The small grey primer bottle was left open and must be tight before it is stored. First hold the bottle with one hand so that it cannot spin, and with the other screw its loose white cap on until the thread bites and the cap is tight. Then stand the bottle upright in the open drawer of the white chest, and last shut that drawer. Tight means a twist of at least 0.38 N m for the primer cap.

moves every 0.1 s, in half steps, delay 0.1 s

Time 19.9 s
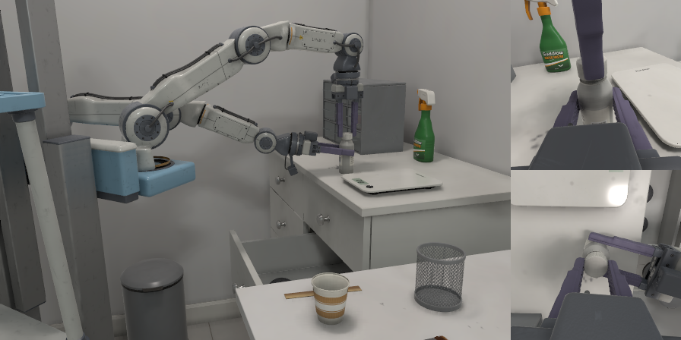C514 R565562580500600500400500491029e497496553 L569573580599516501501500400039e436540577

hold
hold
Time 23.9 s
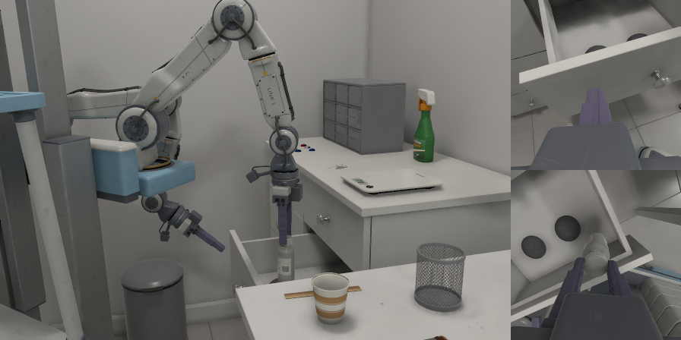C514 R515618518499600500469500405029e492484520 L472644573577564498498500400000e435530574

R498592502500470498500
R500560500498480498500
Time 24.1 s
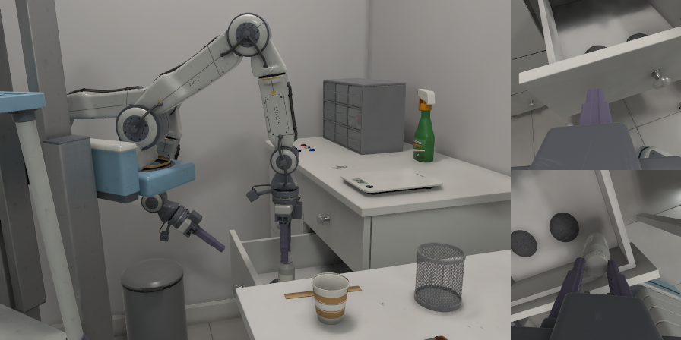C514 R515629518499600500481500402029e499493519 L472644573577564498498500400000e435530574

R500530500
R500510500500496500500
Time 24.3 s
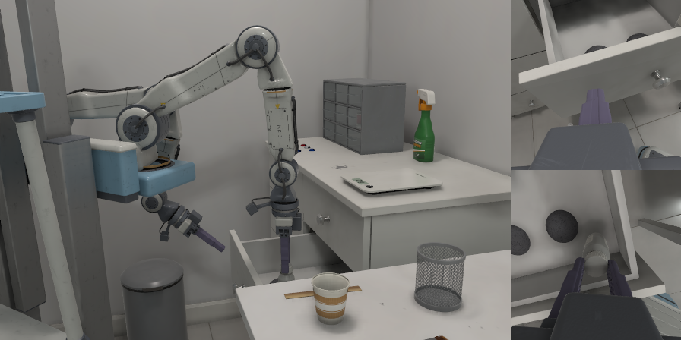C514 R515636518500600500489500401029e503500519 L472644573576564498498500400000e435530574

hold
hold
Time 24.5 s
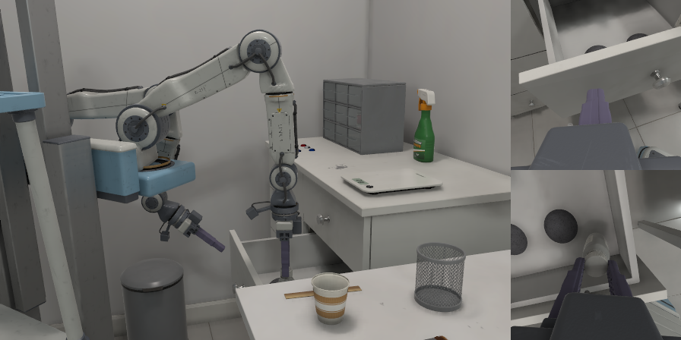C514 R515636518500600500489500401029e504500519 L472644573576564498498500400000e435530574

R500500500500500500500
R500502500
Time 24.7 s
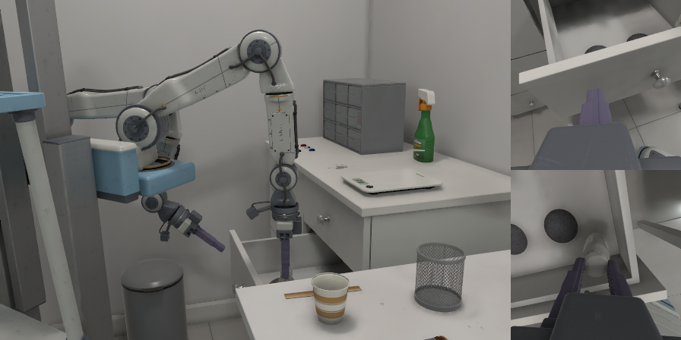C514 R515636518500600500490500401029e504500519 L472644573577564498498500400000e435530574

R500518500
R500534500
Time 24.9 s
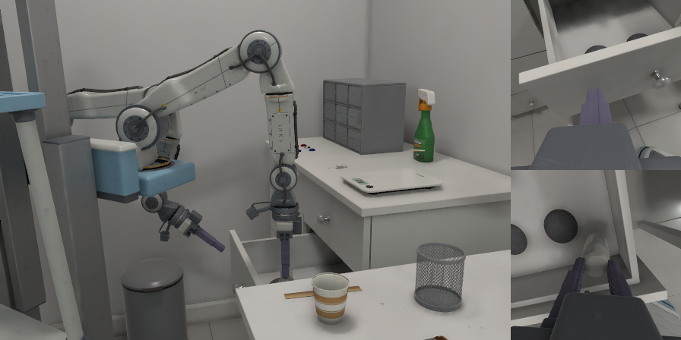C514 R515637518500600500490500401029e504500519 L472644573577564498498500400000e435530574

R500548500
R500548500
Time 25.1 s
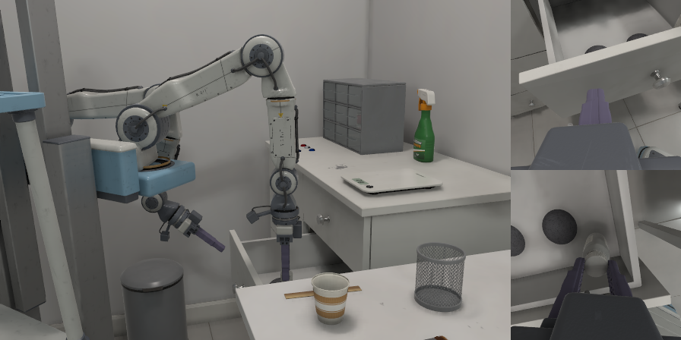C514 R515640518500600500490500401029e505502519 L472644573576564498498500400000e435530574

R500540500
R498528500
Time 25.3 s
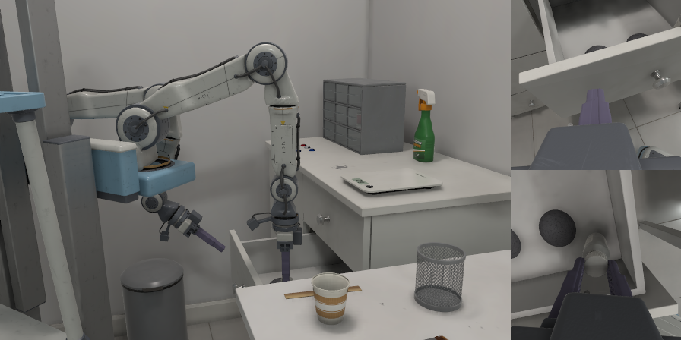C514 R516644518500600500490500401029e507507519 L472644573576564498498500400000e435530574

R500516500
hold
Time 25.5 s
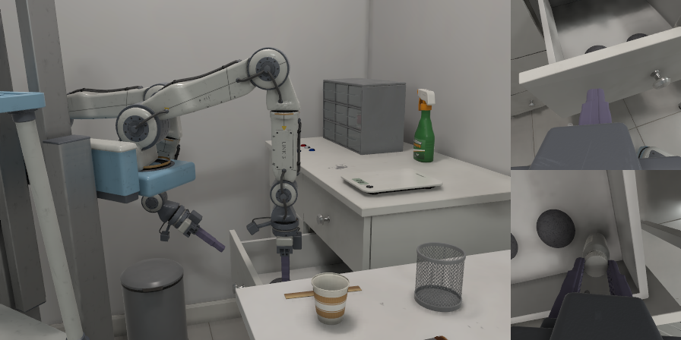C514 R515647518500600500490500401029e508509518 L472644573576564498498500400000e435530574

hold
hold
R500504500500500500525
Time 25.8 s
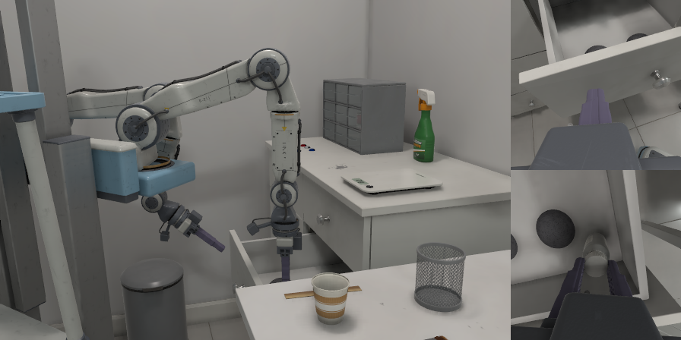C514 R515647518500600500490500401029e508510518 L472644573577564498498500400000e435530574

hold
hold
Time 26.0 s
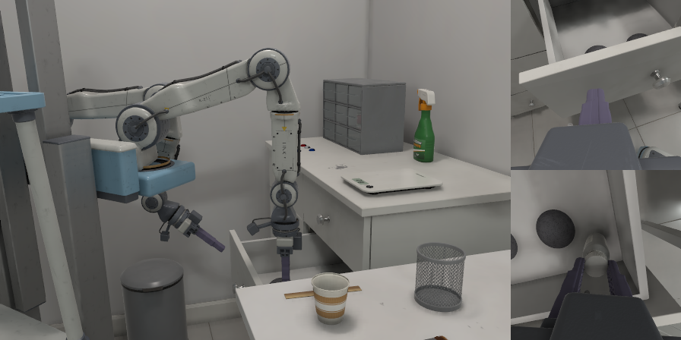C514 R515647518500600500490500401029e508510518 L472644573577564498498500400000e435530574

hold
R500486500
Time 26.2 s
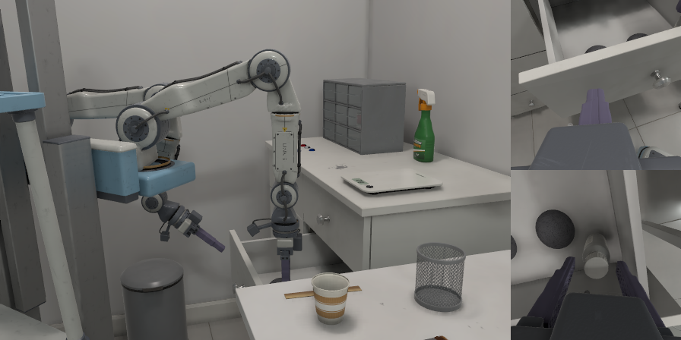C514 R515647518500600500490500401054e509510518 L472644573577564498498500400000e435530574

R500462500
R500432500500500500507
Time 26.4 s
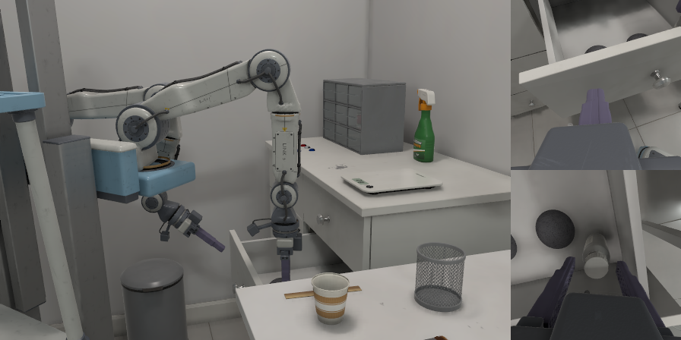C514 R515647518500600500490500401054e508510518 L472644573576564498498500400000e435530574

R500406500
R498390500500500500513
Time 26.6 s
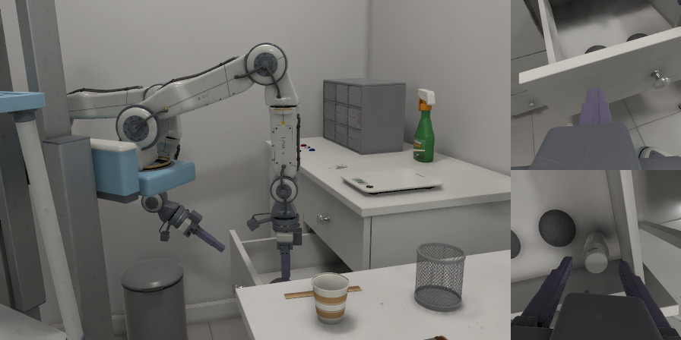C514 R516642518500600500490500401061e506505519 L472644573577564498498500400000e435530574

R498380500 L500500500
R498390500500500500506
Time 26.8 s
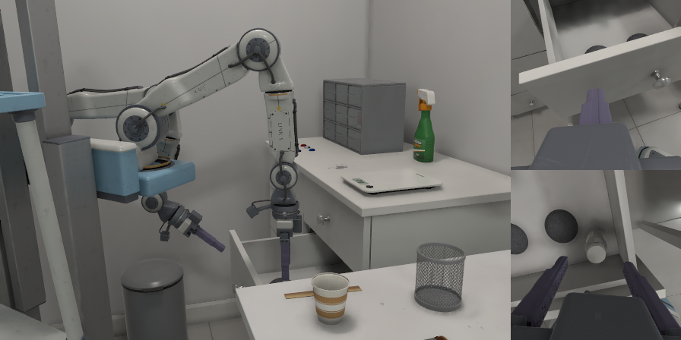C514 R516633518500600500490500401074e502497519 L472644573577564498498500400000e435530574

R500410500
R498440500
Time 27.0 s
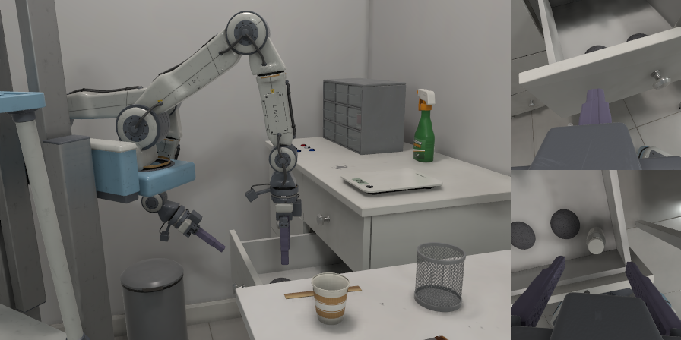C514 R515621518501600500490500401080e493485520 L472644573577564498498500400000e435530574

R500468500
hold
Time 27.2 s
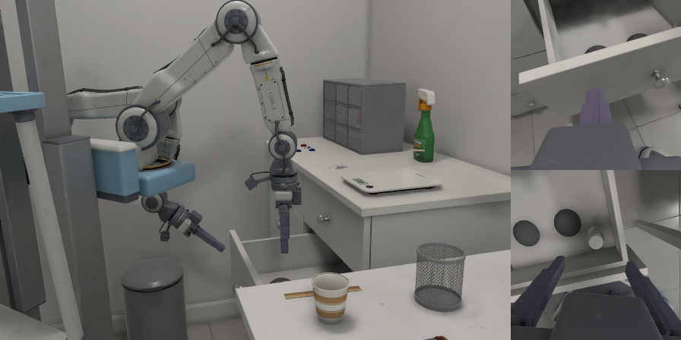C514 R516616518501600500490500401080e491483520 L472644573577564498498500400000e435530574

hold
hold
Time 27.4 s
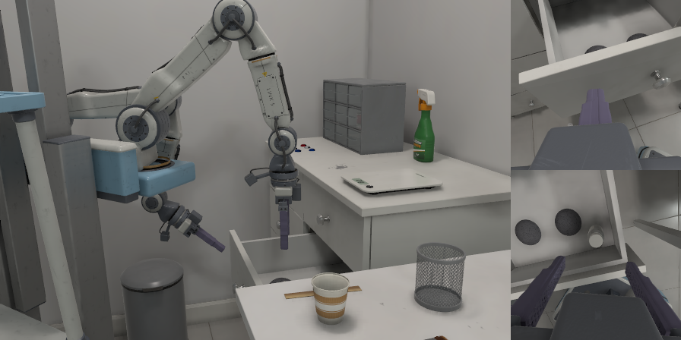C514 R515615518500600500490500401080e490482520 L472644573577564498498500400000e435530574

R500500500 L518500504
L533500508500498498500
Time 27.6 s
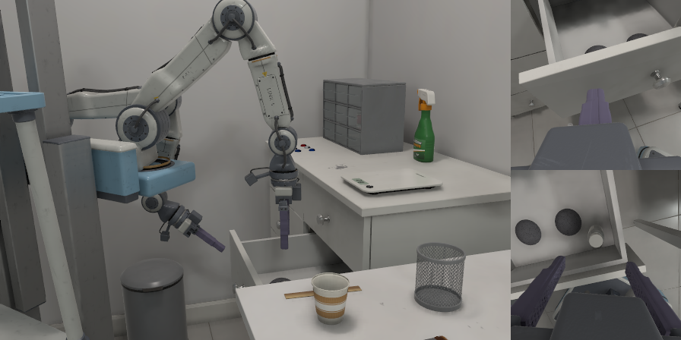C514 R515615518500600500490500401080e490482520 L472644573576564498498500400000e435530574

L549498510501498496500
L555500513501496496500
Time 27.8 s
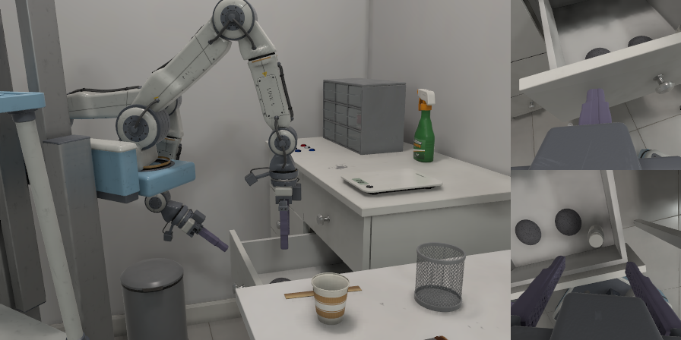C514 R515615518500600500490500401080e490482520 L475644574577564499499500400000e435530574

L570500517501496494500
L590500522499494494500
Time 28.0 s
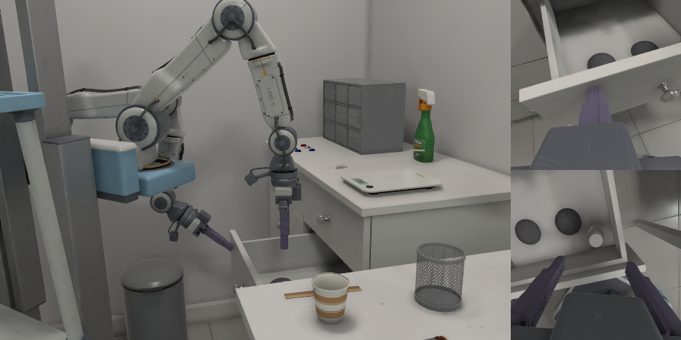C514 R515615518500600500490500401080e490482520 L479644575578563500499500400000e435530575

L612500526499494492500
L619500529499494490500
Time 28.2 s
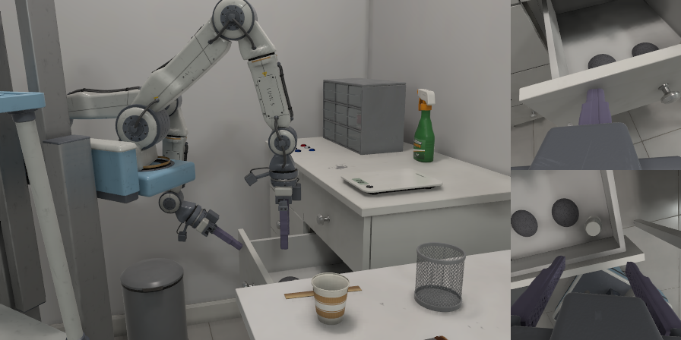C514 R515615518500600500490500401080e490482520 L490644577579561501501500400000e436531576

L623500530501496490500
L623498530501496490500
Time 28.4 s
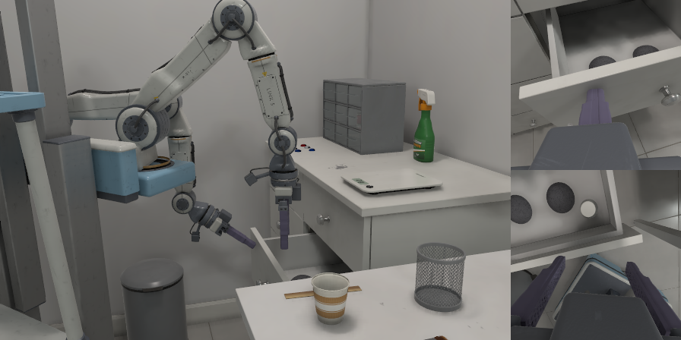C514 R515615518500600500490500401080e490482520 L498644579580559502502500400000e436533577

L621498530501496490500
L619498529499494490500
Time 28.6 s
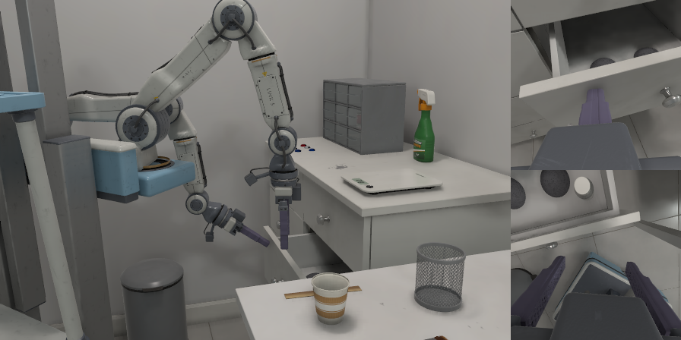C514 R515615518500600500490500401080e490482520 L508644581582557503503500400000e436536578

L616498527499496490500
L606498526501496490500
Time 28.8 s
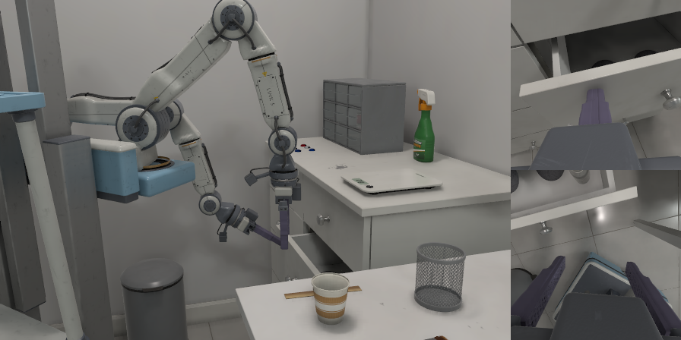C514 R515615518500600500490500401080e490482520 L519644584583555504505500400000e436540579

L586498521501498492500
L566498517501498494500
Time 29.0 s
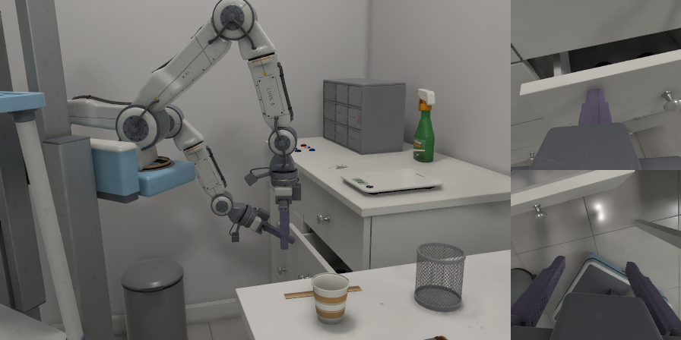C514 R515615518500600500490500401080e490482520 L528644586585553505506500400000e436546580

L551498513
L543498510501498496500
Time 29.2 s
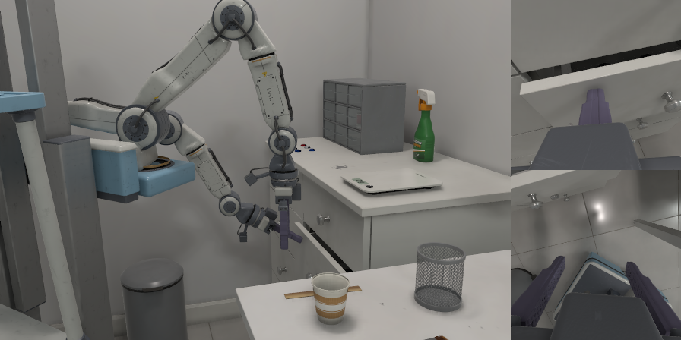C514 R515615518500600500490500401080e490482520 L533644587585552505506500400000e435551581

L539498509501498496500
L537498509
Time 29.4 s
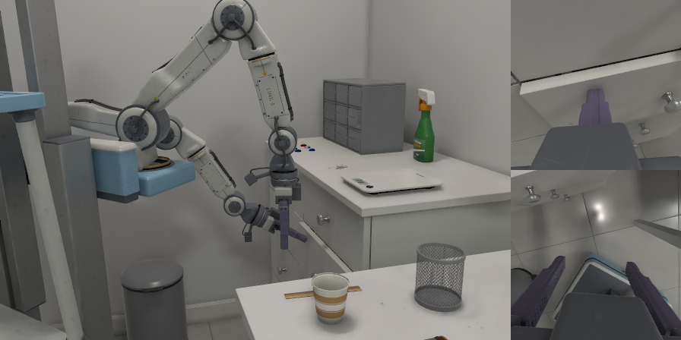C514 R515615518500600500490500401080e490482520 L536644588586551506507500400000e435554581

L526498505501500496500
hold
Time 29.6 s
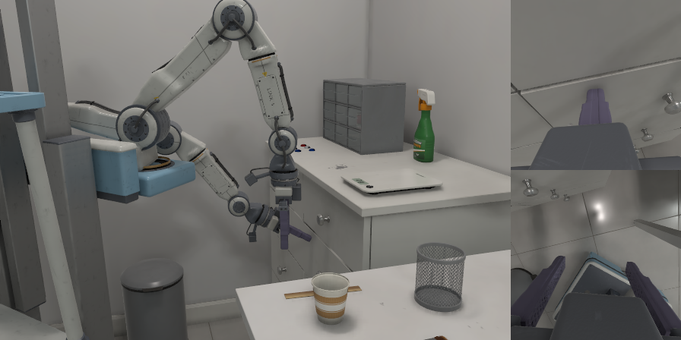C514 R515615518500600500490500401080e490482520 L539644589586550506507500400000e434558581

L504500499500500500510
L500502500500500500505
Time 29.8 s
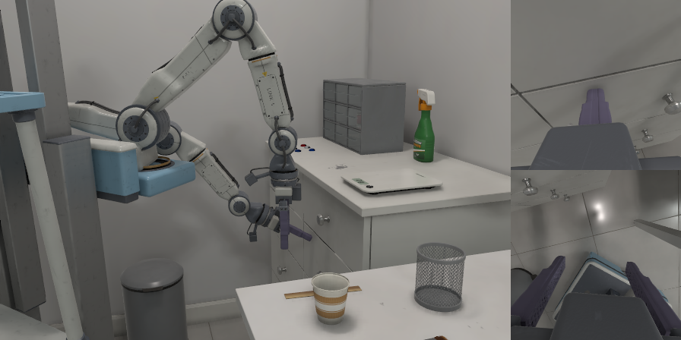C514 R515615518500600500490500401080e490482520 L539644589586550506507500400000e434558581

hold
hold
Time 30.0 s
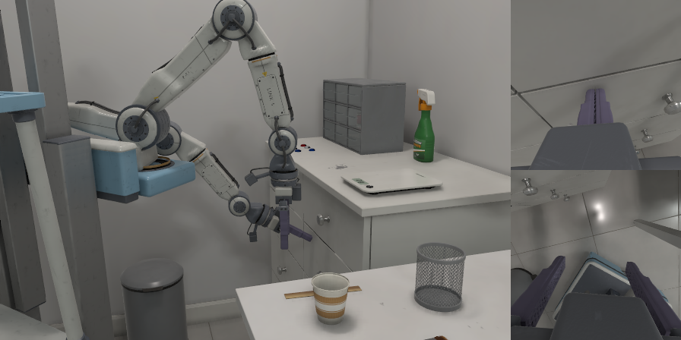C514 R515615518500600500490500401080e490482520 L539644589586550506507500400000e434558581

hold
L477492493500500500510
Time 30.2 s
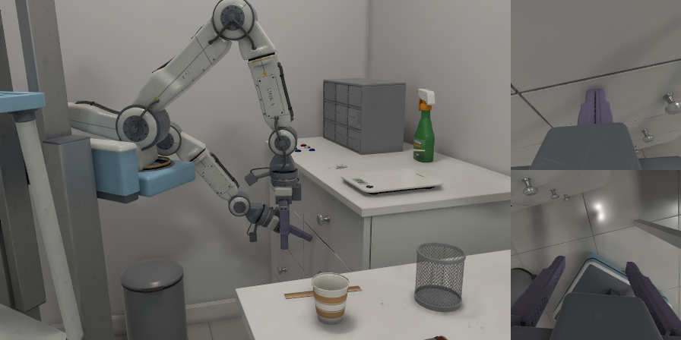C514 R515615518500600500490500401080e490482520 L539644589586550506507500400000e434558581

L449480487500500500536
L422458482
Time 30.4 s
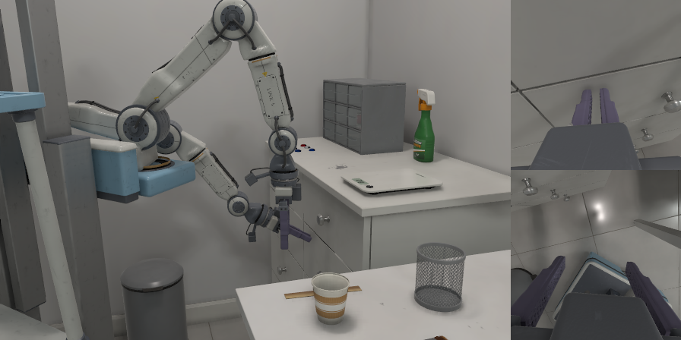C514 R515615518500600500490500401080e490482520 L538643588586550506507500400025e434557581

L410438480500500500529
L408420478
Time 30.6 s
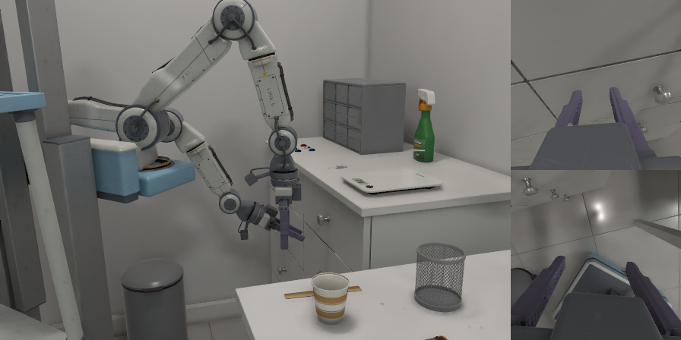C514 R515615518500600500490500401080e490482520 L531640587586550506507500400051e436549580

L414412479500500500515
L430422483
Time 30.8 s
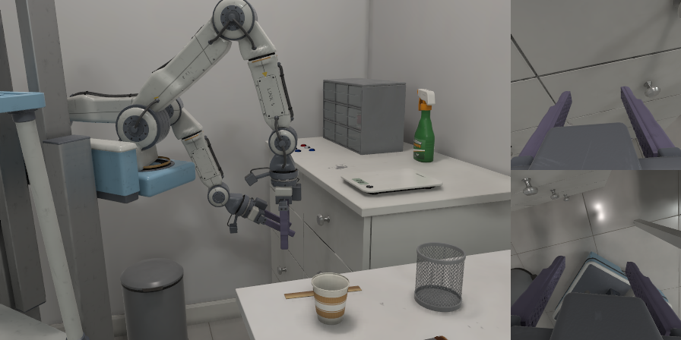C514 R515615518500600500490500401080e490482520 L523633585586550506507500400078e436537579

L447438487
L469462492
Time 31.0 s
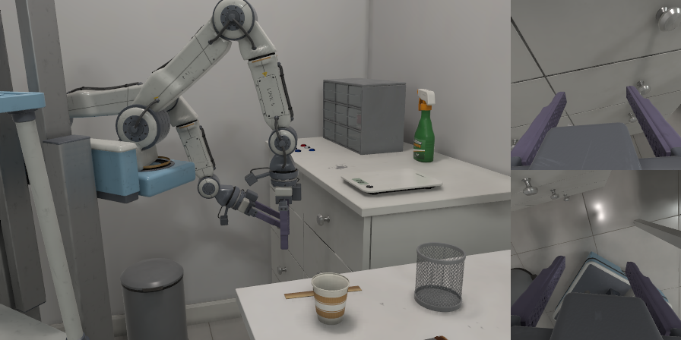C514 R515615518500600500490500401080e490482520 L517626583586550506507500400080e435527578

hold
hold
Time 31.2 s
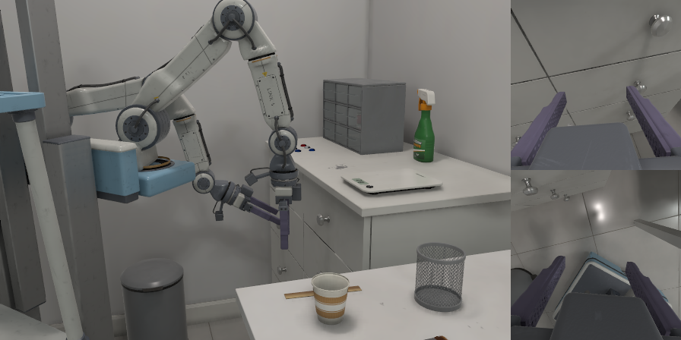C514 R515615518500600500490500401080e490482520 L514623583586550506507500400080e434522578

hold
hold
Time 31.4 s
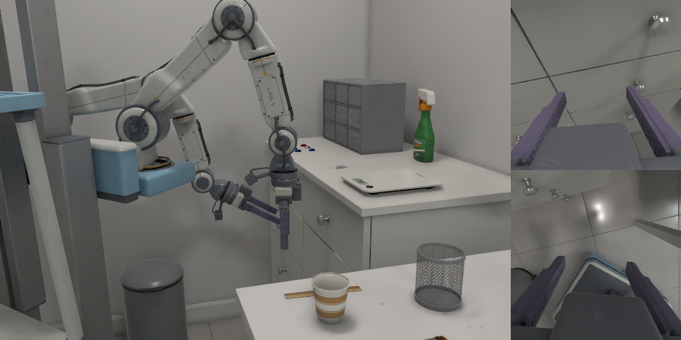C514 R515615518500600500490500401080e490482520 L514622583586550506507500400080e434521578

hold
hold
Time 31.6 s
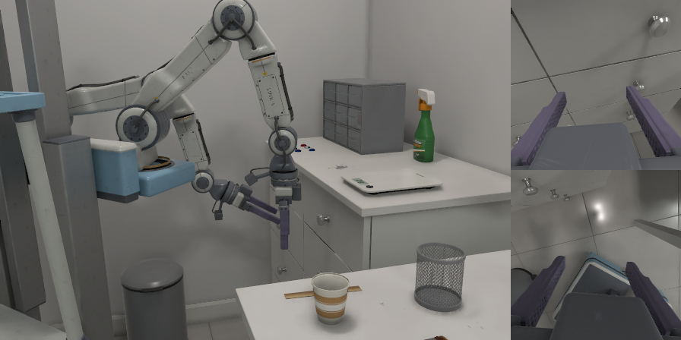C514 R515615518500600500490500401080e490482520 L514622583586550506507500400080e434521578

hold
hold
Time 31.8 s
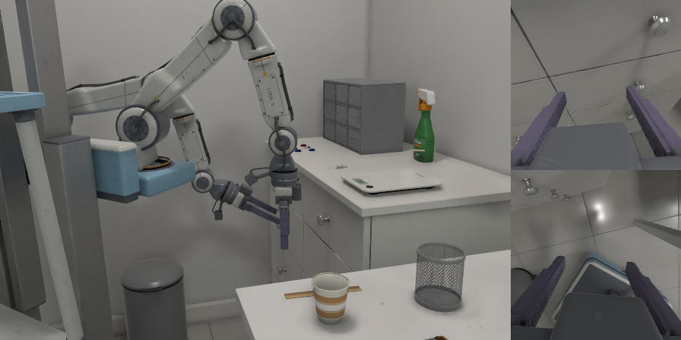C514 R515615518500600500490500401080e490482520 L514622583586550506507500400080e434521578

hold
hold
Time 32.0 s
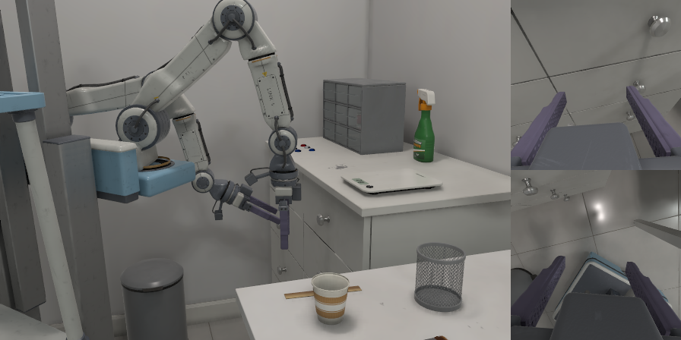C514 R515615518500600500490500401080e490482520 L514622583586550506507500400080e434521578

done
